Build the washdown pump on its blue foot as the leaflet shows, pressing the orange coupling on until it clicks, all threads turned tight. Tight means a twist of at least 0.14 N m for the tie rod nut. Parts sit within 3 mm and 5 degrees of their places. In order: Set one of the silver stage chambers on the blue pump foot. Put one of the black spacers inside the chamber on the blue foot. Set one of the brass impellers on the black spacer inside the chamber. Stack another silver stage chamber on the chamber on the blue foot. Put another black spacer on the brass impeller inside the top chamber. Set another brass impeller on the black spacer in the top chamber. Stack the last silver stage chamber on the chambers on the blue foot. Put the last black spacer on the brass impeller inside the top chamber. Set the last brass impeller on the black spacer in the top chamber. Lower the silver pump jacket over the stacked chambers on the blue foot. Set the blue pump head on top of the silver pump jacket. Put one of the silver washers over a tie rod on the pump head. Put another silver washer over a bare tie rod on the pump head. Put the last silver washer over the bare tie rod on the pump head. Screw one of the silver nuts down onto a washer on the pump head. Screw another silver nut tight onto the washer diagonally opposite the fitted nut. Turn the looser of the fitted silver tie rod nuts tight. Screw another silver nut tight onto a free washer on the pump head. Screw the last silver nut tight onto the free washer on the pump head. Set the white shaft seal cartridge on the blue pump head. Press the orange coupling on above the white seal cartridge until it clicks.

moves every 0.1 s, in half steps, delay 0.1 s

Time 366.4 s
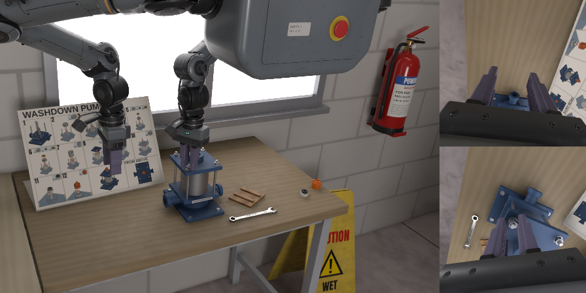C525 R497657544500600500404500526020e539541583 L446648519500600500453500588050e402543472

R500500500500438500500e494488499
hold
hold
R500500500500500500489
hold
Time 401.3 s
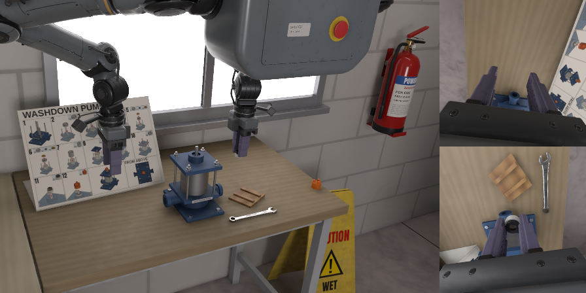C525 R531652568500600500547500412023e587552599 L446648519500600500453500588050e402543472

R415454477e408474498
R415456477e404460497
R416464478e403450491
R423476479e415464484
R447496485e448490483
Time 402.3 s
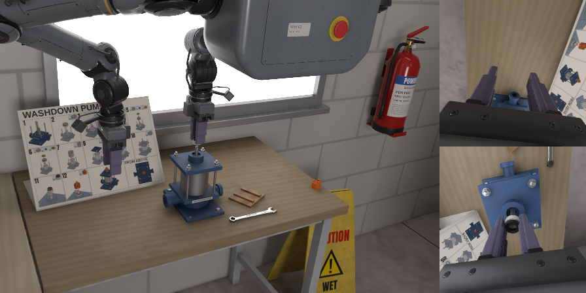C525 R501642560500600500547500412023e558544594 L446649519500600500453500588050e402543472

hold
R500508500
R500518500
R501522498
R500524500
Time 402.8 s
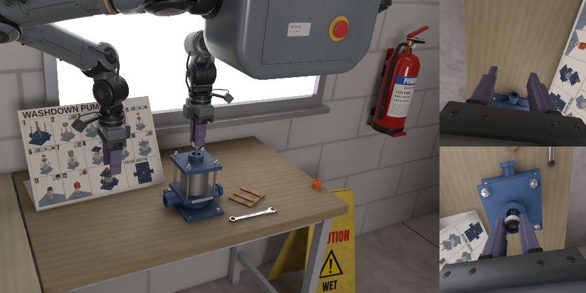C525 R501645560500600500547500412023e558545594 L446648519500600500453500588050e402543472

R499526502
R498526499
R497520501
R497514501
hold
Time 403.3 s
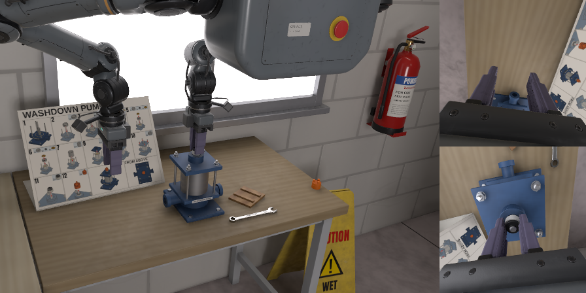C525 R502651560500600500547500412023e558549592 L446648519500600500453500588050e402543472

hold
hold
R497502501
R497504501500500500513
hold
hold
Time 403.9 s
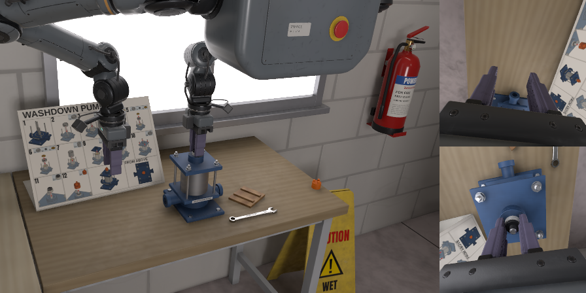C525 R502652560501600500547500412023e558549592 L446648519500600500453500588050e402543472

R497500501501500503500
hold
hold
hold
hold
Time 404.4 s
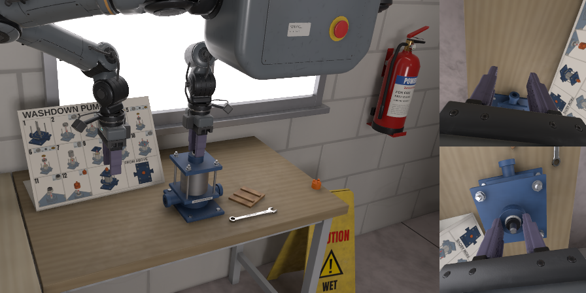C525 R501652560499600500547500412036e558549592 L446648519500600500453500588050e402543471

hold
hold
R504484500
R512468504
R537466515
R566476524500500500514e559476529
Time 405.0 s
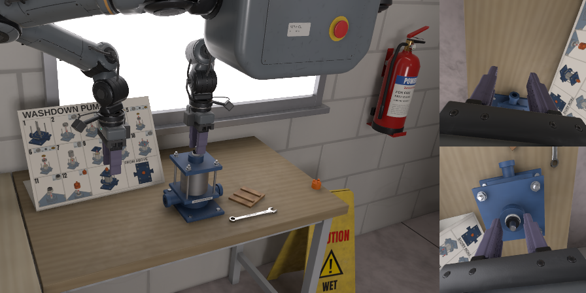C525 R502649560499600500547500412036e560548594 L446648519500600500453500588050e402543471

R584498529500498500500e575484529
R587516533500494500500e583494524
R590526532498494499500e586500517
R590530532498496499500e586498512
R589532532500496500500
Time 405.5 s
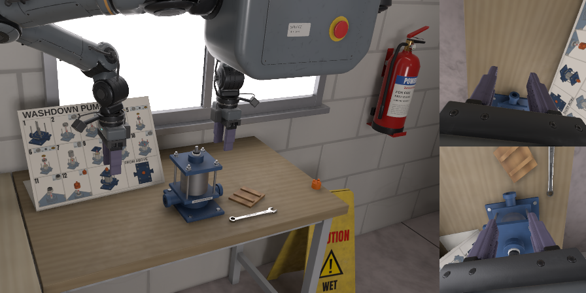C525 R526650569500600500550500414050e585544601 L446648519500600500453500588050e402543471

R590532532500496500500
R590532532500496500500
R589532534500496500500
R589532534e578492490
R589532534500496500500
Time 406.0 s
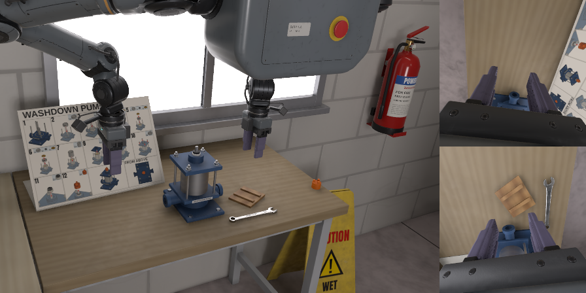C525 R551659578500600500553500415050e609544600 L446648519500600500453500588050e402543471

R587530533e580500477
R588532531500496500500e582508469
R590532532
R589530534500496500500e566500470
R587530533e563502468
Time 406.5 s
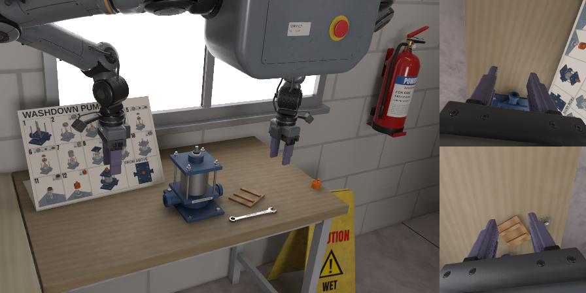C525 R576668587500600500556500417050e629544592 L446648519500600500453500588050e402543471

R588532531502496501500
R590532532502496501500
R589532534500494500500
R581534532
R572534527e519512481
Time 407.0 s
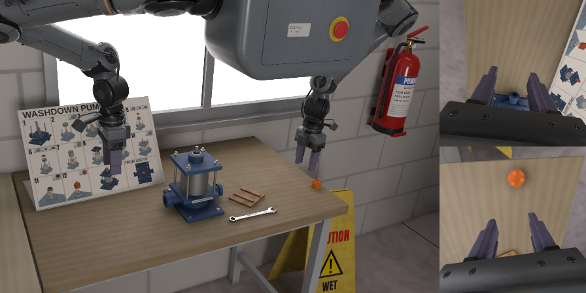C525 R597676595499600500560500420050e639544586 L446648519500600500453500588050e402543471

R550530517
R531524510
R511514506
hold
hold
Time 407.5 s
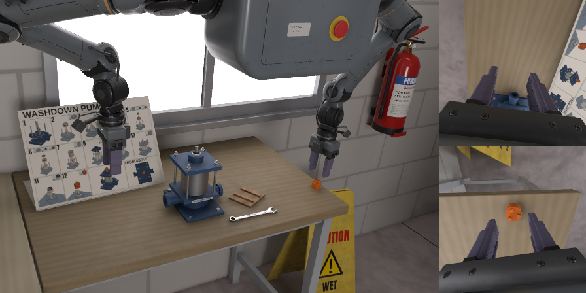C525 R610683600499600500560500420050e641546584 L446648519500600500453500588050e402543472

hold
hold
R500514500
R500528500
R499534497
R500530500
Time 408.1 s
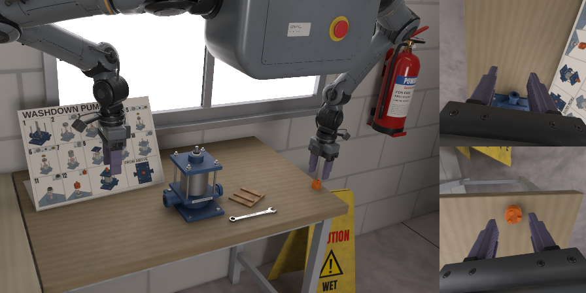C525 R610686600499600500560500420050e640549584 L446648519500600500453500588050e402543472

R500528500
R500528500
R500528500
R500522500
R500512500
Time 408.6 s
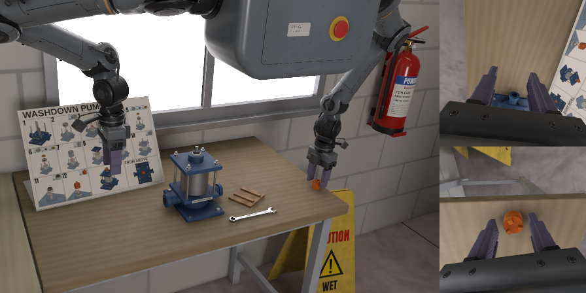C525 R609694600499600500560500420050e635555584 L446648519500600500453500588050e402543472

hold
hold
R500500500501498498460
R500500500501498498460
R498500499500500500460
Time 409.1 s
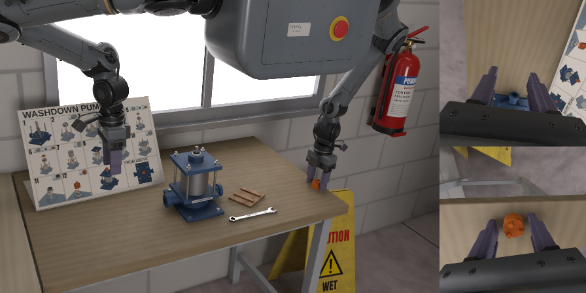C525 R609696600500600500561500420050e634556585 L446648519500600500453500588050e402543472

hold
hold
R500500500500500500460
hold
hold
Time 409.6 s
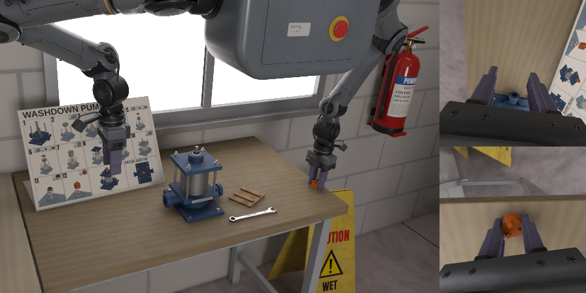C525 R609696600500600500560500420030e634556585 L446648519500600500453500588050e402543472

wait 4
R495484497
R485466494
R462452486
R439448479500502500500e503472511
R421448474500508500500e492480514
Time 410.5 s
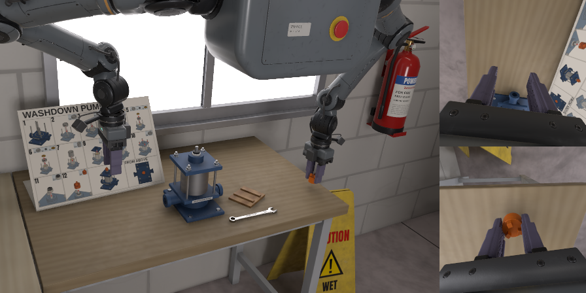C525 R601686597500600500560500420030e636551586 L446648519500600500453500588050e402543471

R414452470500512500500e485490515
R413456467500510500500
R413458467500508500500
R411458466498508499500
R411458466498508499500
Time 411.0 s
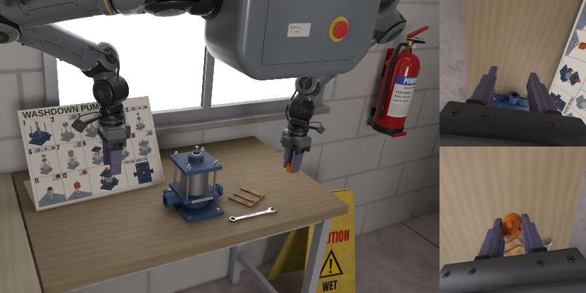C525 R578674588500600500552500415030e630550590 L446648519500600500453500588050e402543471

R410458468499508502500e449504523
R412458469500508500500
R413458467500508500500
R410458468500508500500
R413458467500508500500
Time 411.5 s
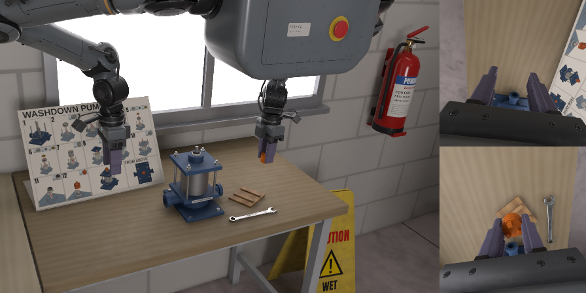C525 R556663580500600501546501411030e618552595 L446648519500600500453500588050e402543472

R413458467500508500500e418502517
R412458469498508499500
R412458469498508499500
R411458466500508500500
R411458466500508500500e402482505
